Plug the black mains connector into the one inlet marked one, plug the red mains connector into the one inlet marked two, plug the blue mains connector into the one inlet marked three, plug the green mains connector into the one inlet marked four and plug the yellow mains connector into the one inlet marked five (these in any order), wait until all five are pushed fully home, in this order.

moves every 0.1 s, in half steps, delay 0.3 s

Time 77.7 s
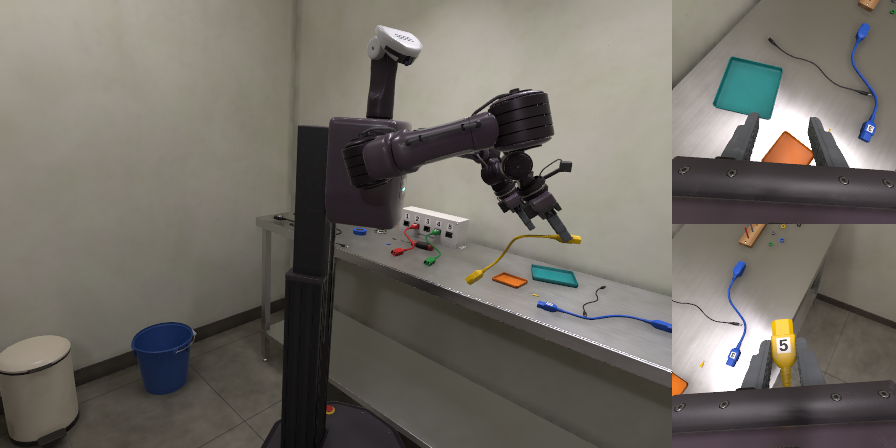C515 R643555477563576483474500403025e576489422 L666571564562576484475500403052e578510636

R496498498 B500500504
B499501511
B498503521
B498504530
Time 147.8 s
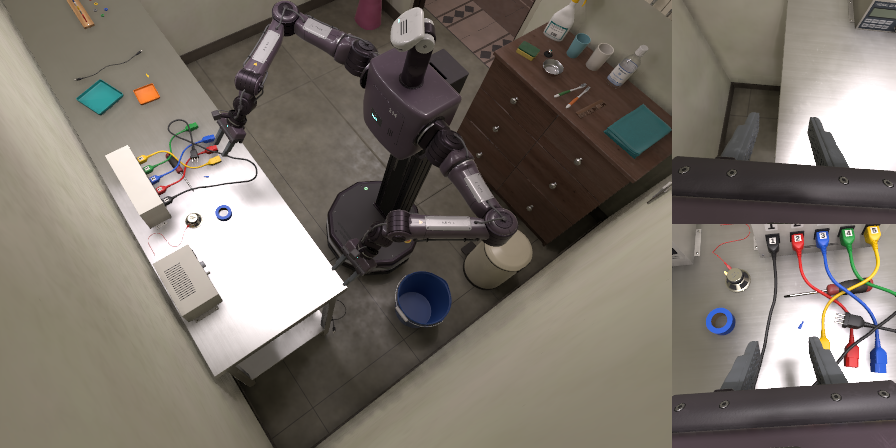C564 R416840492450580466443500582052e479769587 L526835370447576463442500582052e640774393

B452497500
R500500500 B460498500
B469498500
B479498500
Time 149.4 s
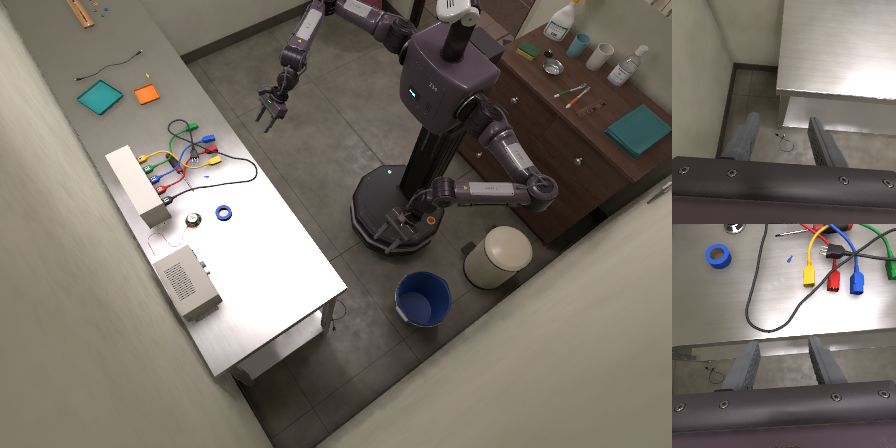C564 R445840516450580466443500582052e506769609 L556835393447576463442500582052e667774414

B504498530
B506497541
B507496551
B509496559
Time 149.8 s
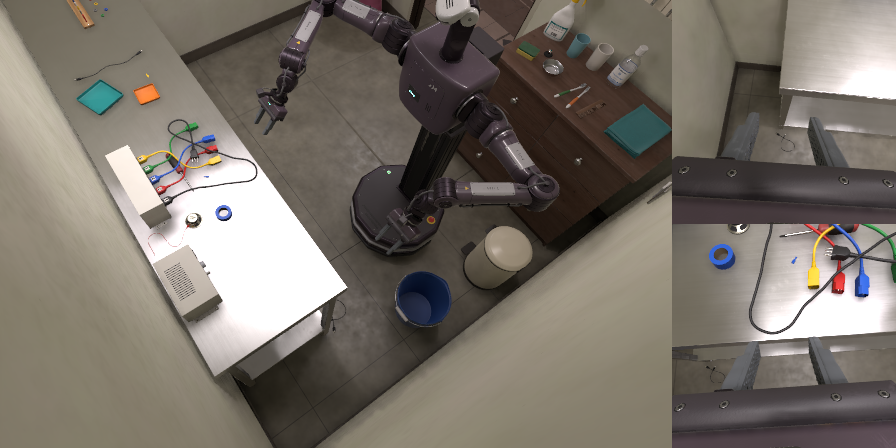C564 R445840510452580464440500580052e501769603 L560835391449576461440500580052e672774416

B510496566
B511495571
B511495575
B511495576
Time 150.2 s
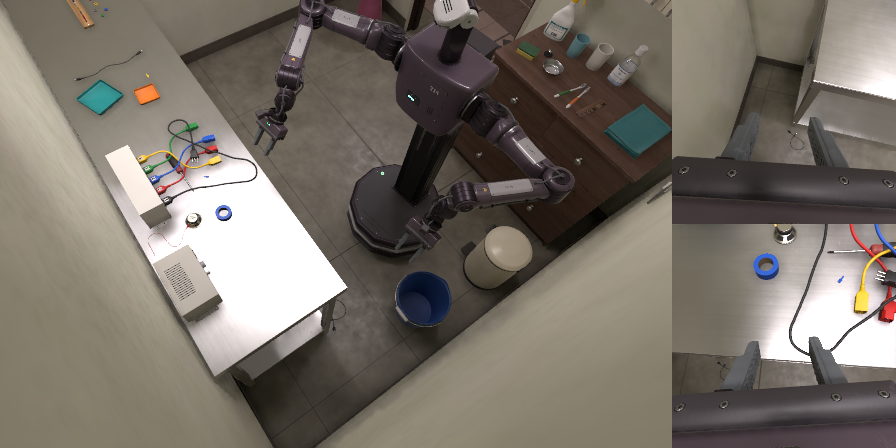C564 R449840481458580457428500569052e488769580 L581835383456576453427500569052e688774427

B511495576
B510495573
B510496568
B509496562
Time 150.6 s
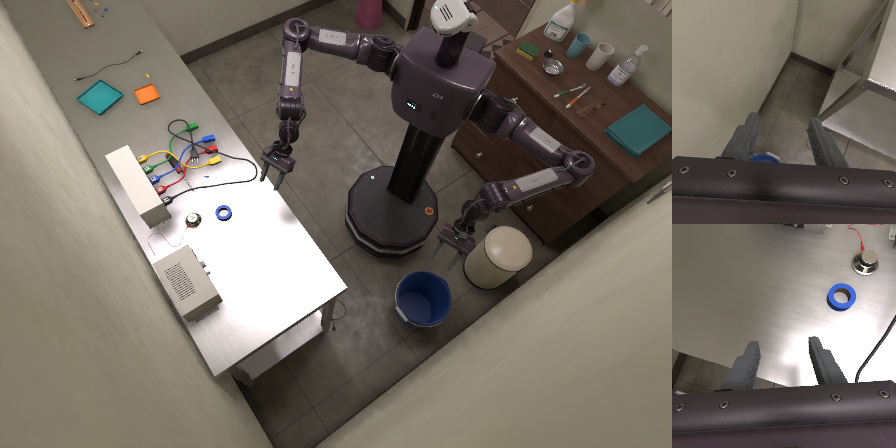C564 R461840442469580448414500551052e477769548 L612835377468576444414500550052e707774445

B508496554
B506497545
B505498534
B503499522
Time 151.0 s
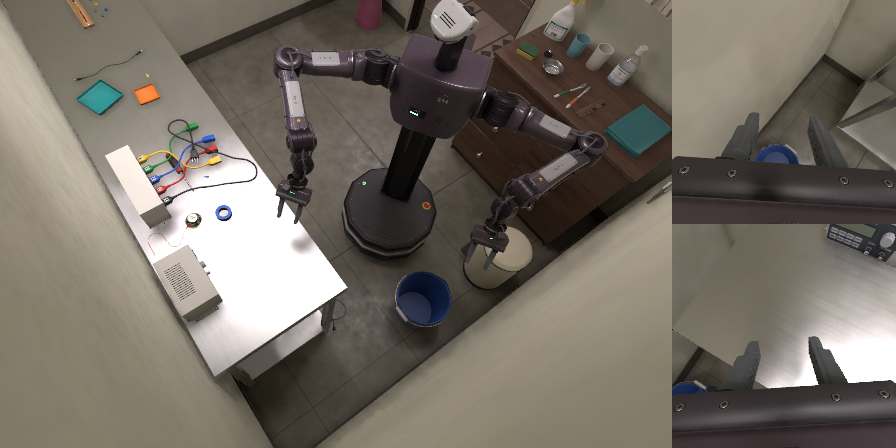C564 R480840411480580443405500532052e474769519 L641835378479576439405500532052e720774462

B501499510
hold
R499498504
hold
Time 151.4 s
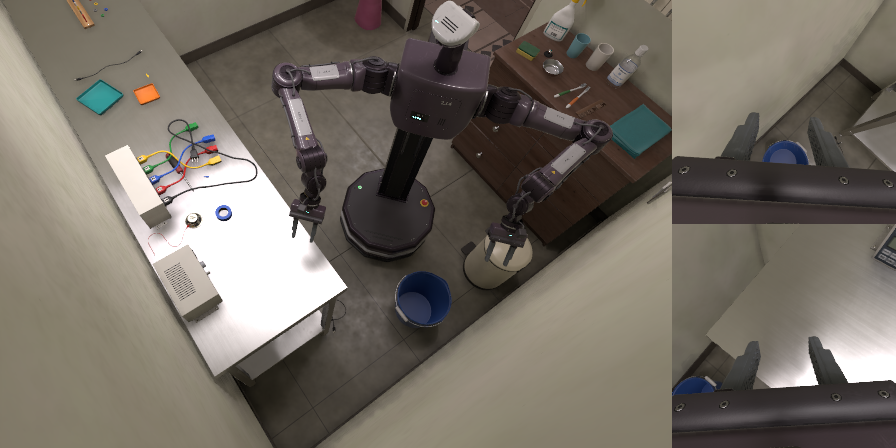C564 R490840399485580442403500524052e474769508 L654835380485576437403500523052e724774470

hold
hold
hold
hold
